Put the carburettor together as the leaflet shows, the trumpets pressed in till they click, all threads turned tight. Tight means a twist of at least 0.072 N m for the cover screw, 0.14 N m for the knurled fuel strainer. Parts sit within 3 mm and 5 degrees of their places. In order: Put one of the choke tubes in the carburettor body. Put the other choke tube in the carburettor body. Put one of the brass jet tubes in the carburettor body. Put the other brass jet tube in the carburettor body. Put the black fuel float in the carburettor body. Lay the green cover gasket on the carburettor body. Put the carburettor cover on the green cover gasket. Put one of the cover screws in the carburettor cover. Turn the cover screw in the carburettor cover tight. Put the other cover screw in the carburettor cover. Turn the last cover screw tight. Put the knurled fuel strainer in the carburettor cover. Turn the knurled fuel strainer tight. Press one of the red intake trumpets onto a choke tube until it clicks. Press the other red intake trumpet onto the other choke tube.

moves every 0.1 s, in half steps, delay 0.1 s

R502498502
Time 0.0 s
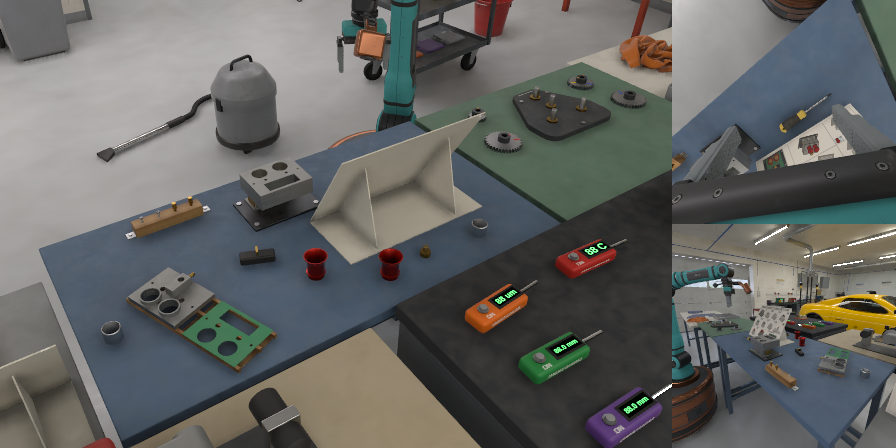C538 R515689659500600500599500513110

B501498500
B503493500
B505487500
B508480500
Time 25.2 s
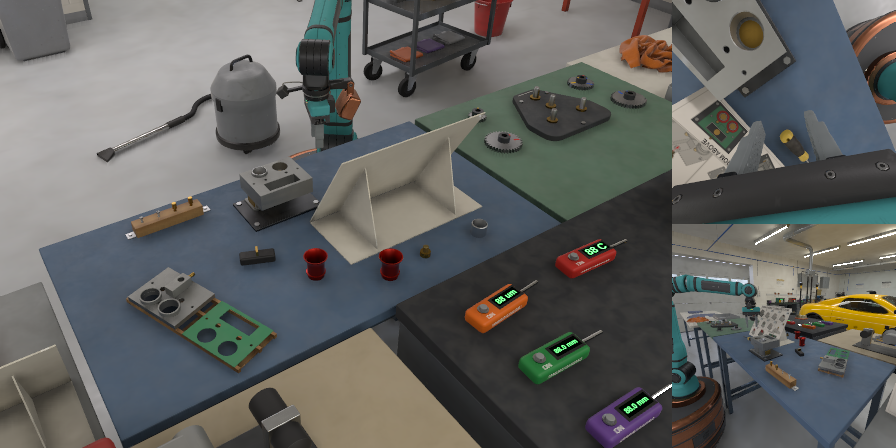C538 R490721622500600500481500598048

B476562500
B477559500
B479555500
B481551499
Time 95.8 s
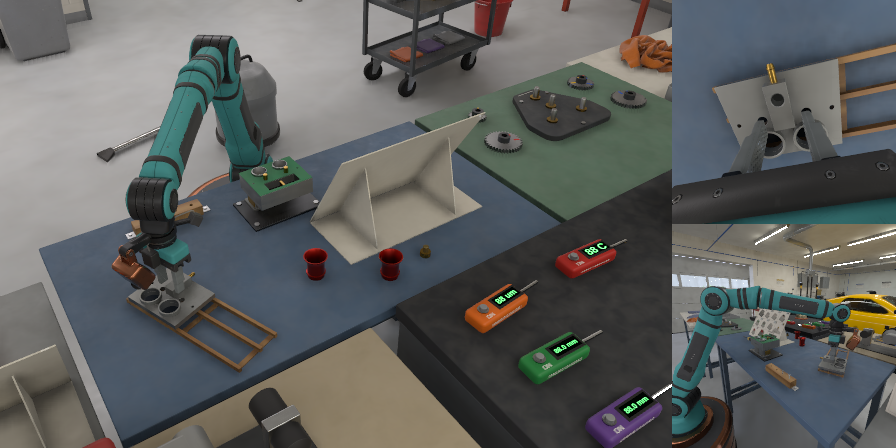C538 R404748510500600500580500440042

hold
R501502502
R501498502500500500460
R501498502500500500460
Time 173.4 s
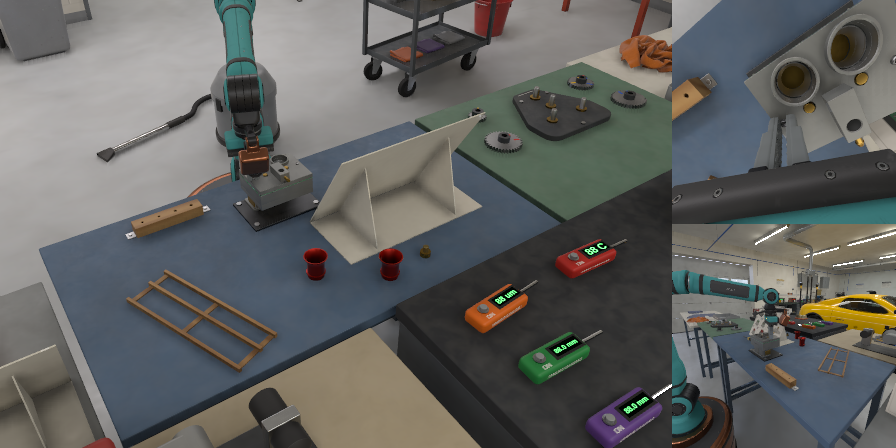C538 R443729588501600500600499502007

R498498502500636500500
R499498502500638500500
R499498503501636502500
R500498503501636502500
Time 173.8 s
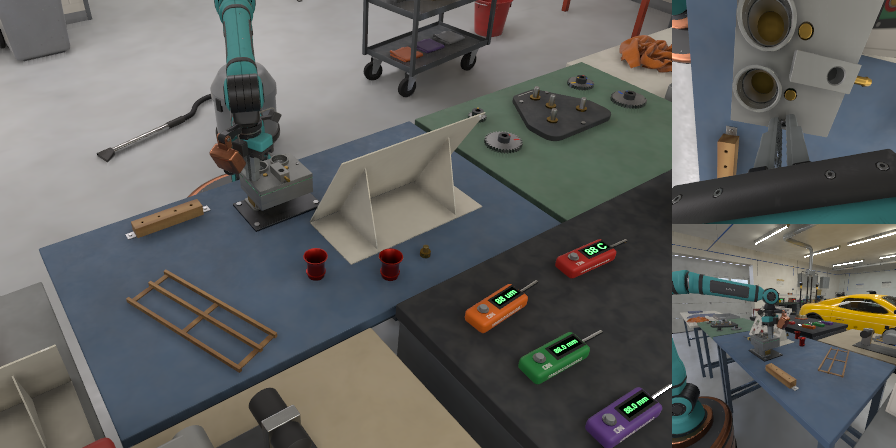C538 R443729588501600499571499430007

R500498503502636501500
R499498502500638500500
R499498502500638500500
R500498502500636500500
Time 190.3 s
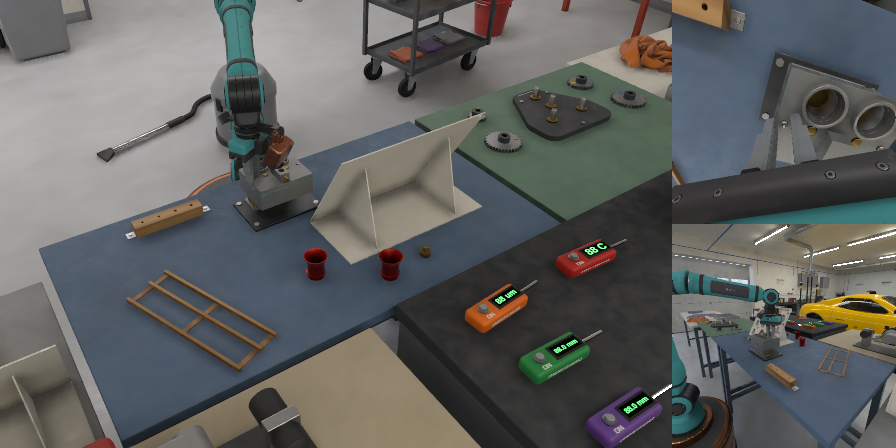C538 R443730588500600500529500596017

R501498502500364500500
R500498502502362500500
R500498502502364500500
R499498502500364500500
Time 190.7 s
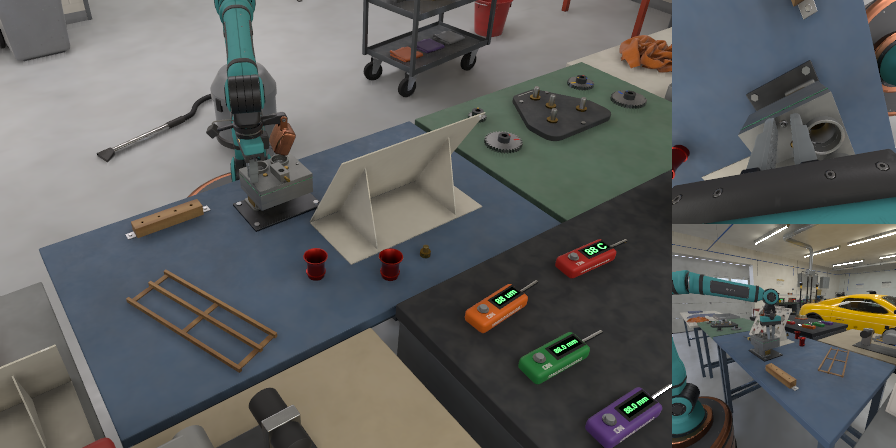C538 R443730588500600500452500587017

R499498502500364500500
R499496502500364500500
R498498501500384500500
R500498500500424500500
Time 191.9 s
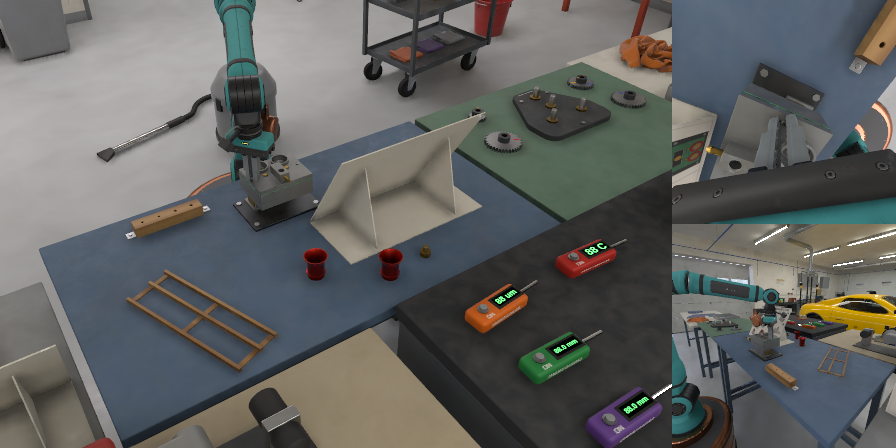C538 R443730588500600500414500551008

R499498503500636500500
R500498503500638500500
R500498503500638500500
R499498502500638500500
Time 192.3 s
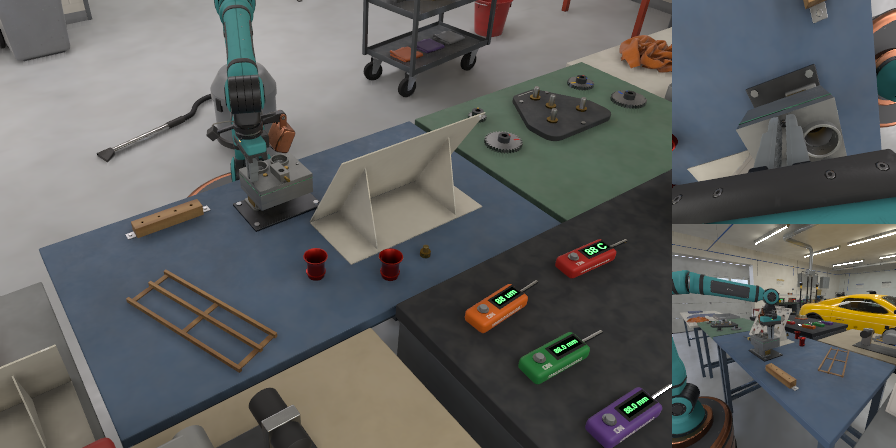C538 R443730588500600501477499597007

R500498502500638500500
R500498502498638500500
R500498502498636500500
R499498503498636501500
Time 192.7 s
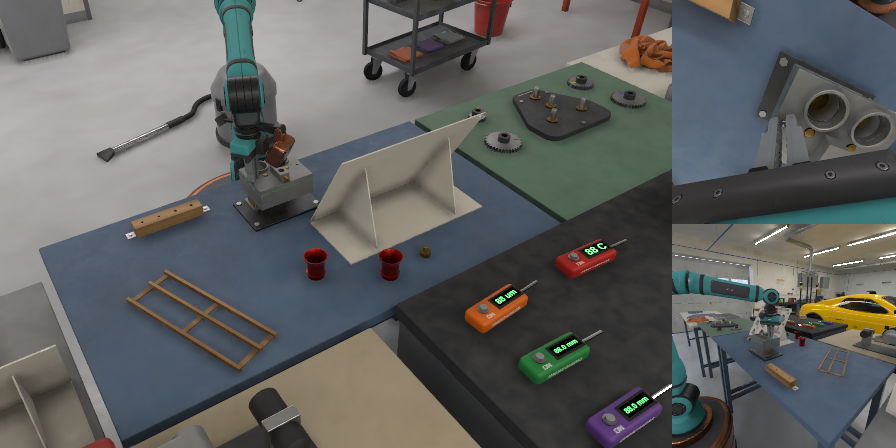C538 R443730588500600500554500584007

R499498503500636500500
R500498503500638500500
R501498503500638500500
R499498502500638500500
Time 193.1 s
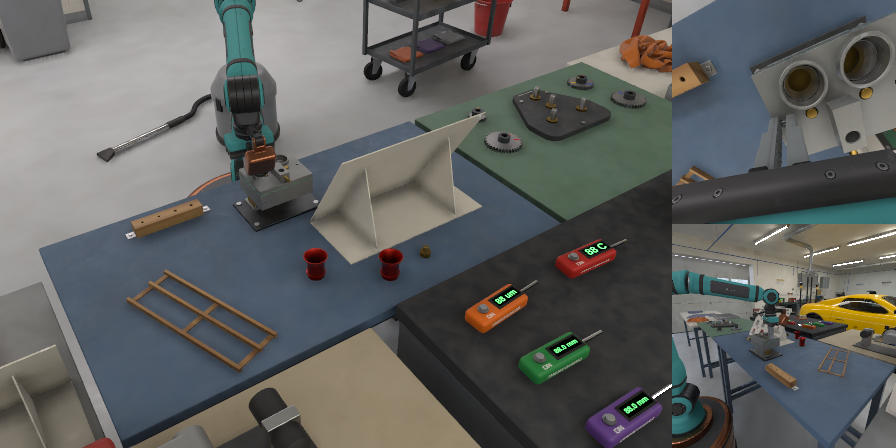C538 R443730588501600500598499519007

R500498502500638500500
R500498502500638500500
R500498502500632502500
R499498503501612502500
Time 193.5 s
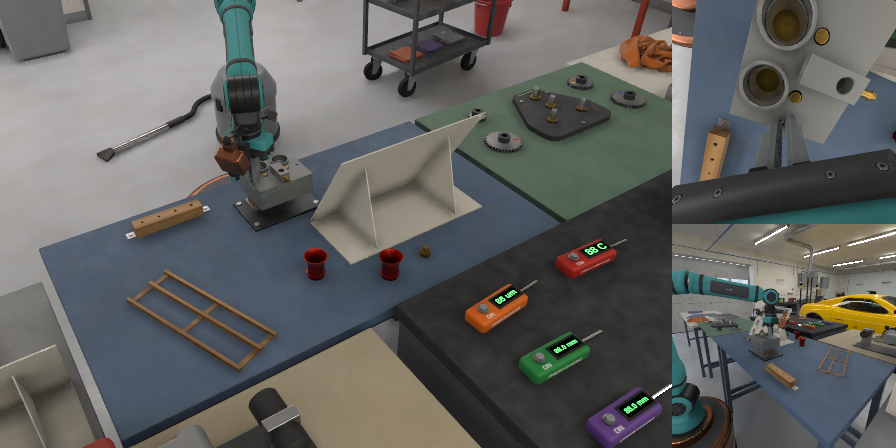C538 R443730588501600500582499443007

R500498503501592502500
R500498503500576500500
R500498503500568500500
R501498503500554500500
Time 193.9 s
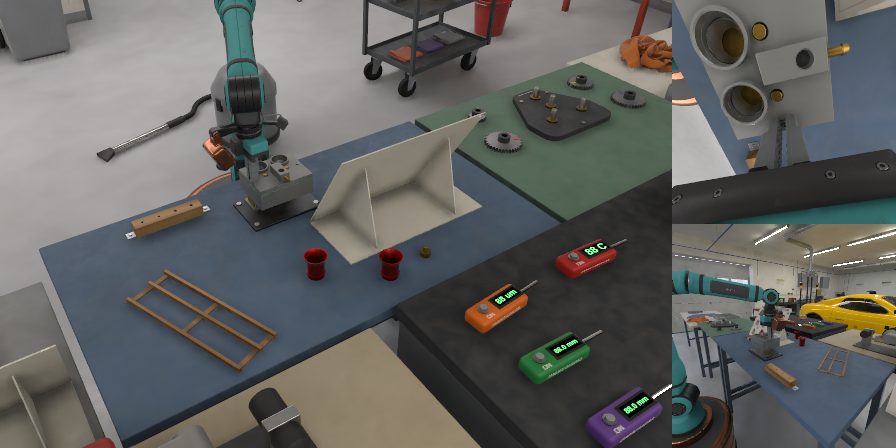C538 R443730588500600500545500411007

R499498502500538500500
R499498502500528500500
R499498502500492500500
hold
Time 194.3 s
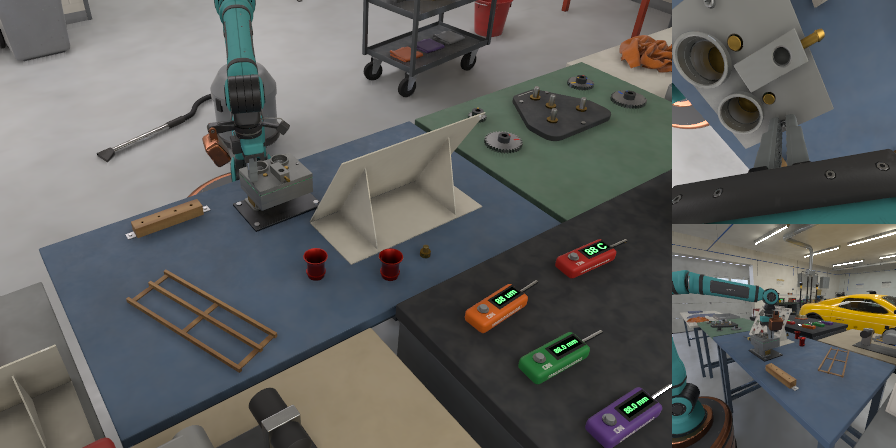C538 R443730588500600500529500404007

hold
hold
hold
R499498502500522500500
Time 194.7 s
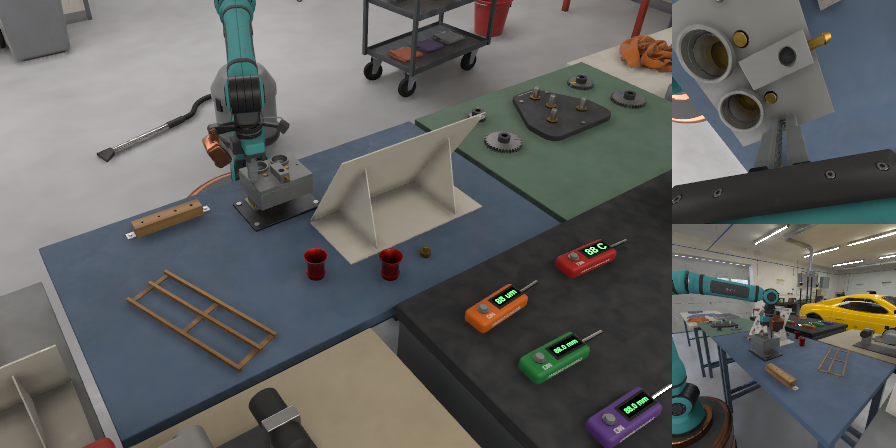C538 R443730588500600500535500407007

R501498503500546500500
R501498503500564500500
R499498502500570500500
R500498502500570500500
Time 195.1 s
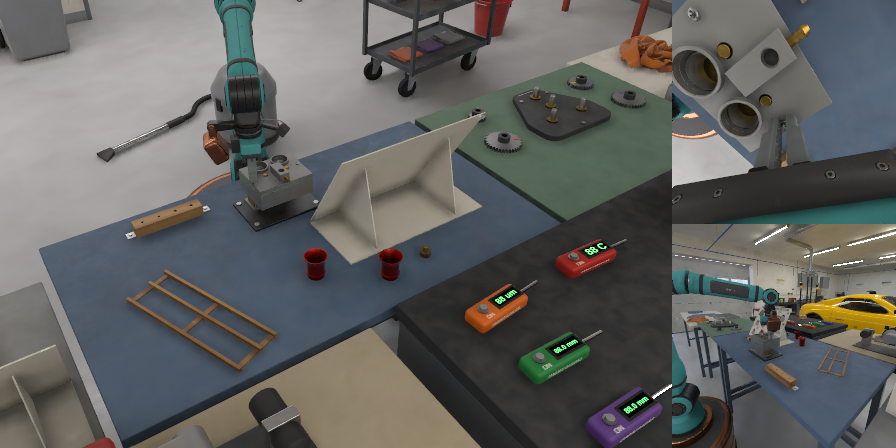C538 R443730588500600500506500400007

R500498502500572500500
R500498502500572500500
R500498502500568500500
R499498502500548500500
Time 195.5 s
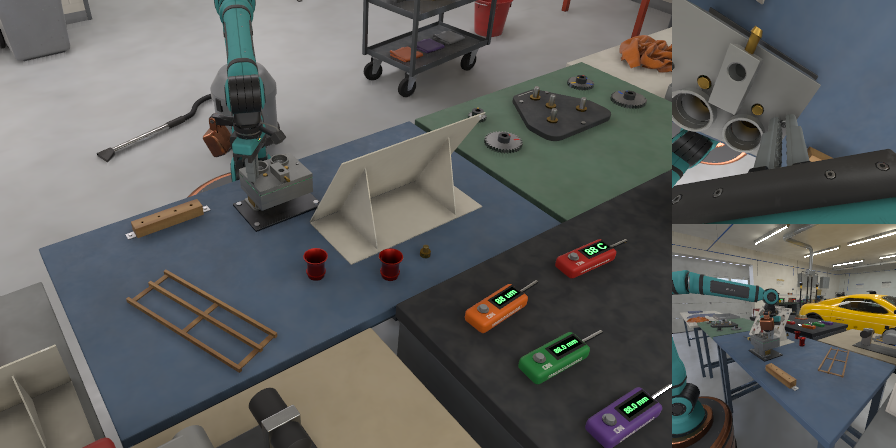C538 R443730588500600500465500406007

hold
R499498503
R499498503500502500500
hold
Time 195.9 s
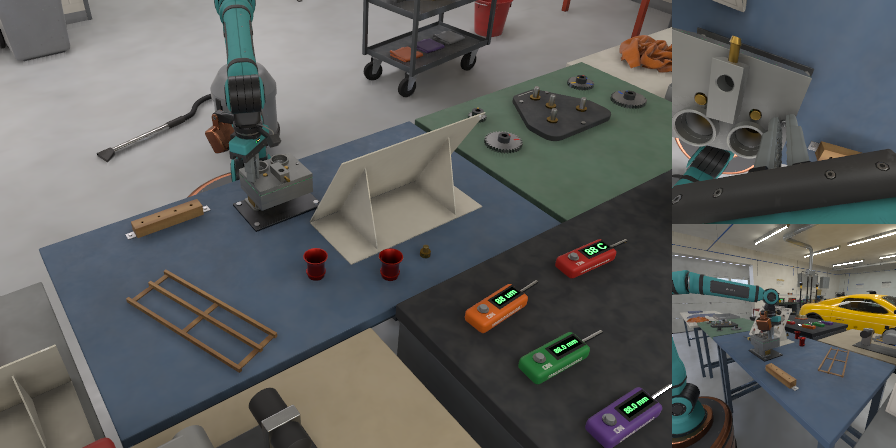C538 R443730588500600500455500411007

hold
R499498503500500500510
hold
hold
R501498502
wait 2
R496480502
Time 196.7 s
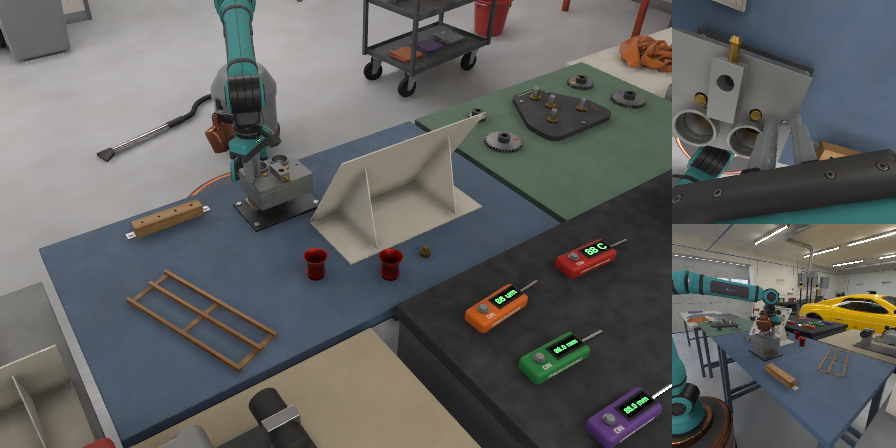C538 R443730588500600500455500411017

R488464504
R471458508
R452462511
R441470512
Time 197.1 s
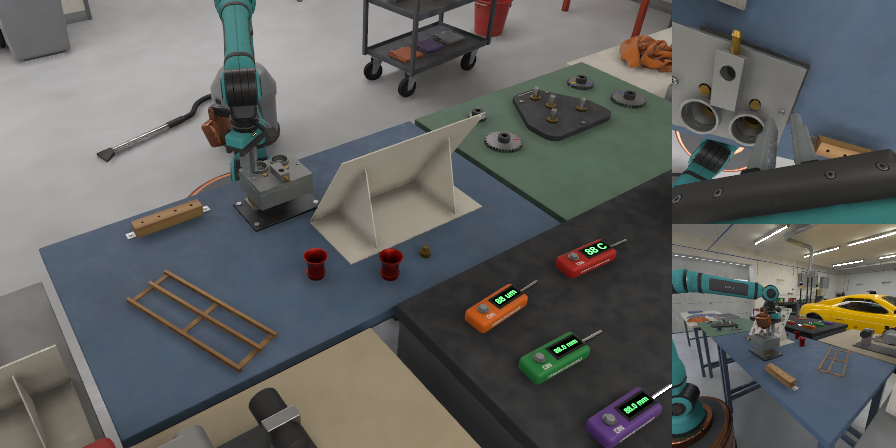C538 R439724589500600500455500411017

R441474512
R460482509
hold
hold
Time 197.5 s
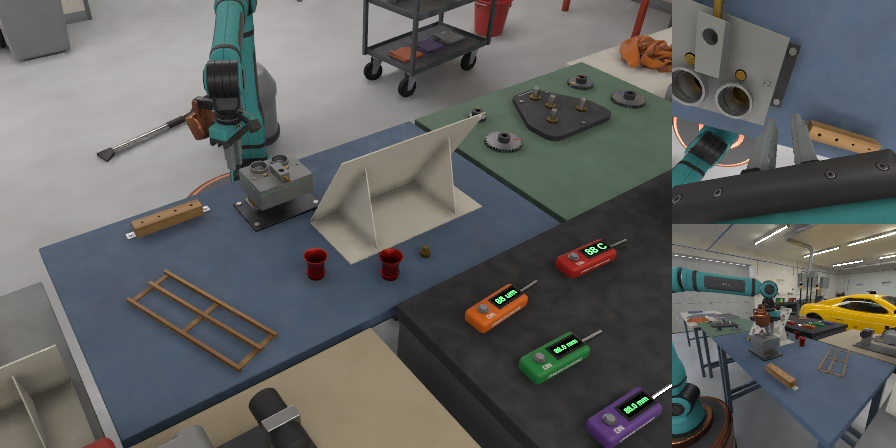C538 R432721590500600500455500411017

hold
hold
B501498500
B504491500
R498498501 B508482500
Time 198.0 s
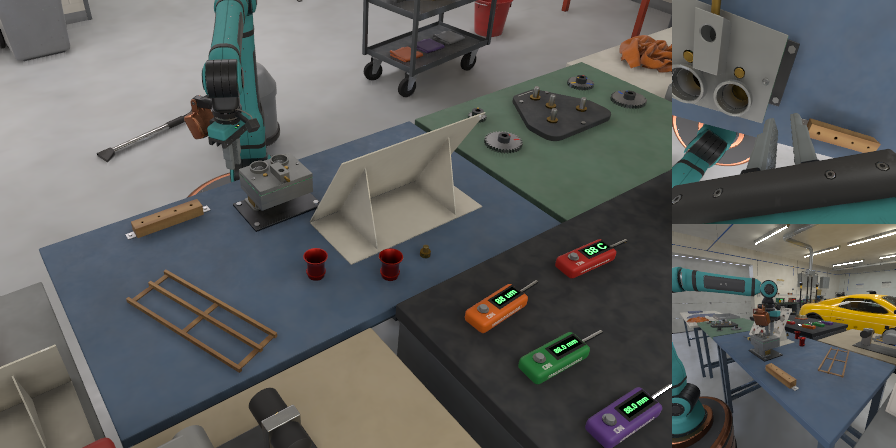C538 R431721590500600500455500411017

B512472500
B516464500
B520456500
B522449500
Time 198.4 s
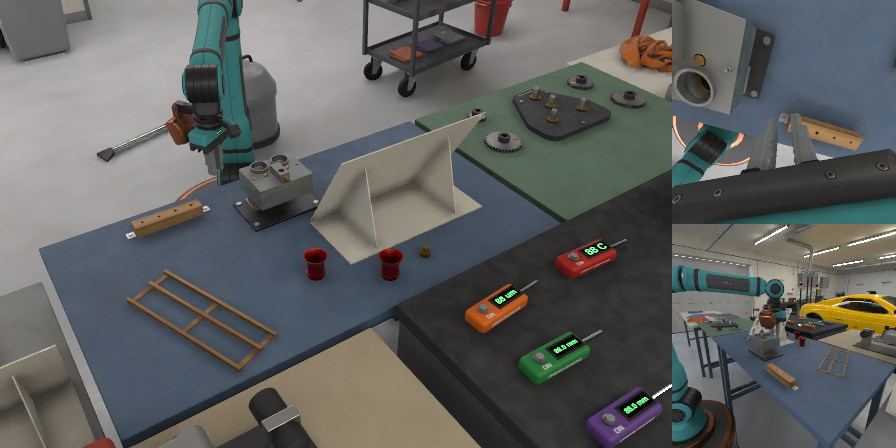C538 R417721581500600500455500411017

B525444500
B526440500
B528438500
B528437501
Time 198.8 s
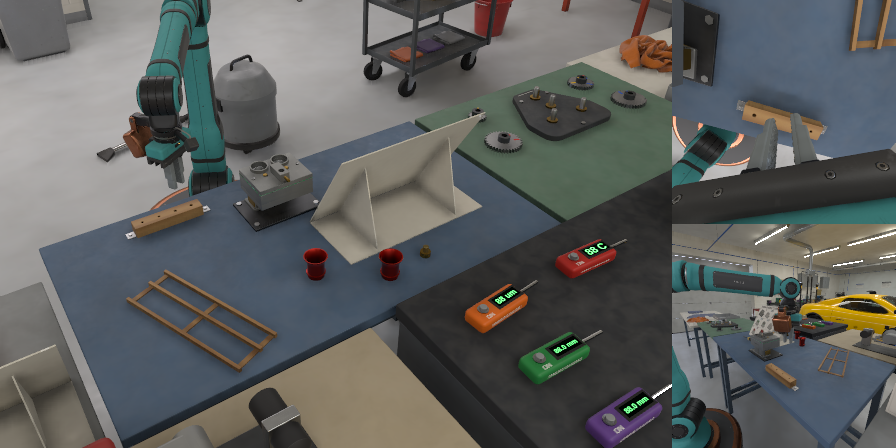C538 R393721566500600500455500411017

B527438501
B526440500
B525444500
B522449500
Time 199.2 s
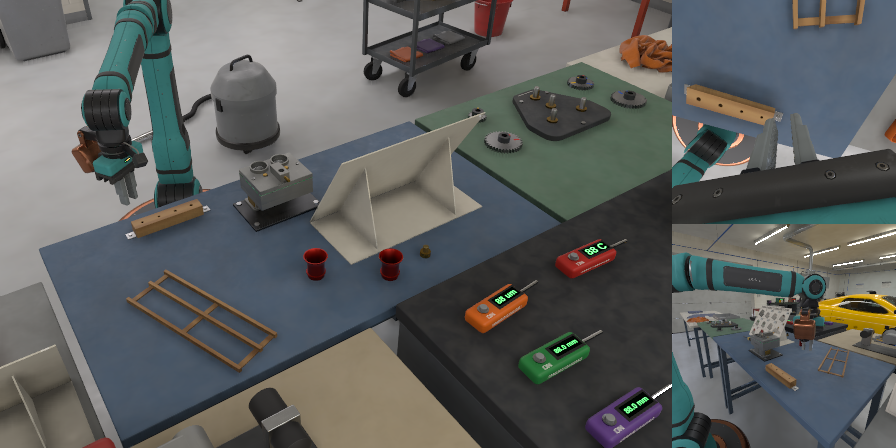C538 R370721551500600500455500411017

B519456500
B516464500
B512473500
B508482500
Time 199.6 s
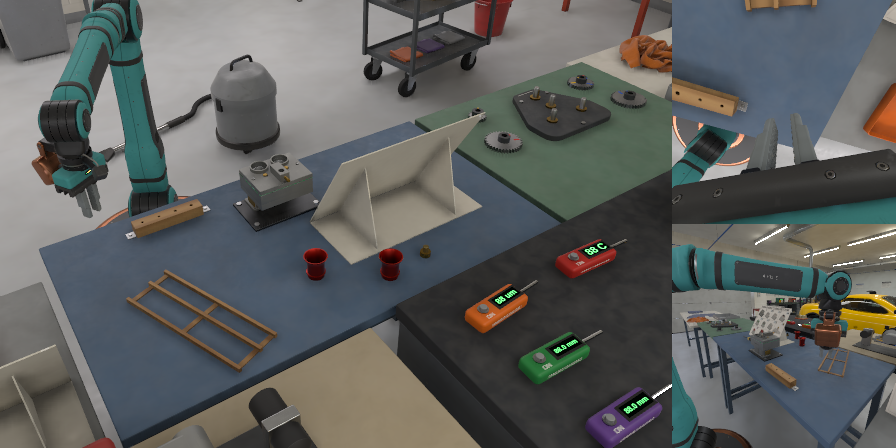C538 R355721542500600500455500411017

B504491500
hold
hold
hold
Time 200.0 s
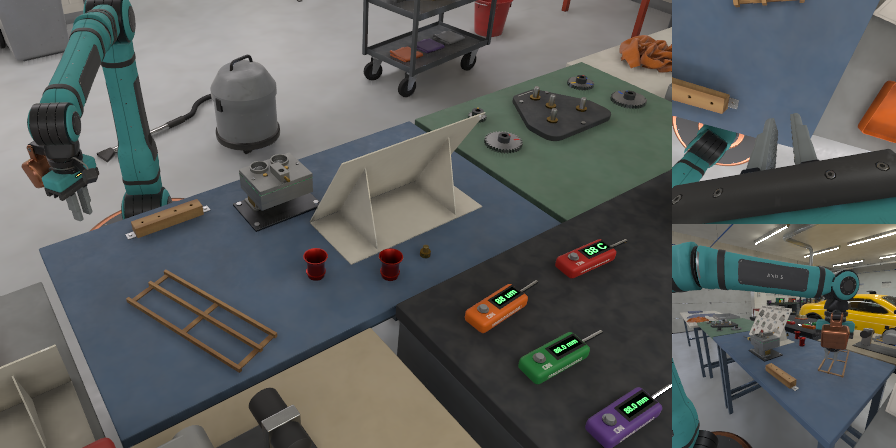C538 R353721541500600500455500411017

hold
R526486503500498496500
R556476505499494489503
R596468508499488480500
R624470509499482471500
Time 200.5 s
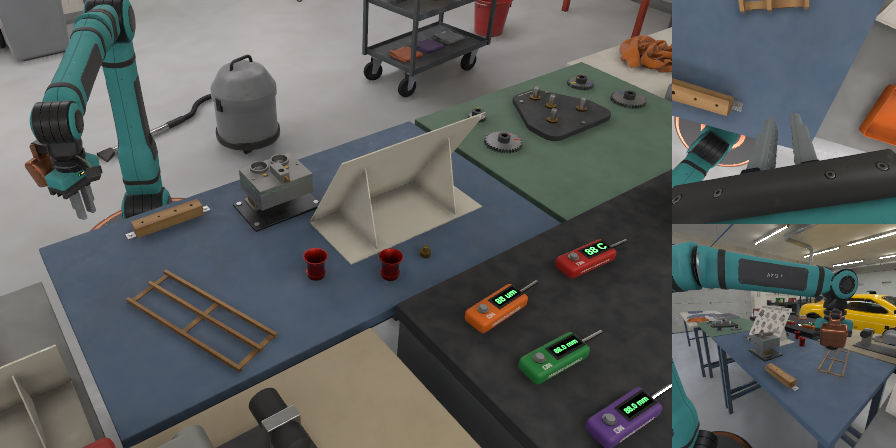C538 R358719541503600500457501410020

R644474510502478462503
R653478510503476457506
R654478511506474455500
R656480510508474455503
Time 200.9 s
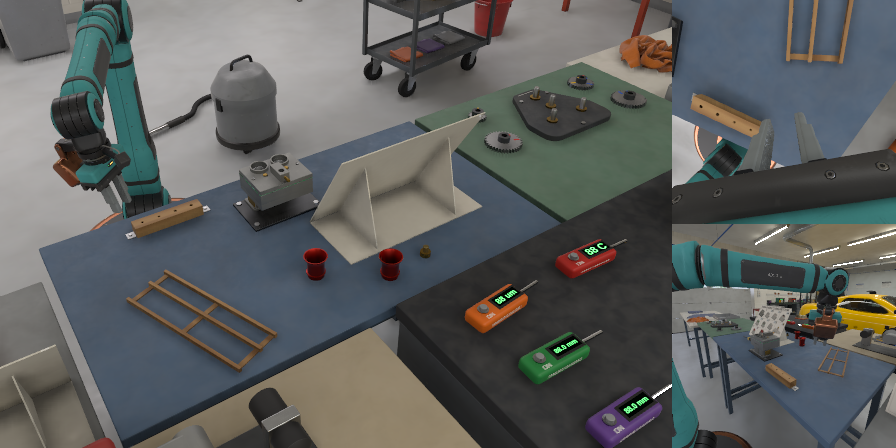C538 R382715542523597502469510405026

R655482510511474453500
R655484511513474453503
R655486512515474454500
R655486511518474457503
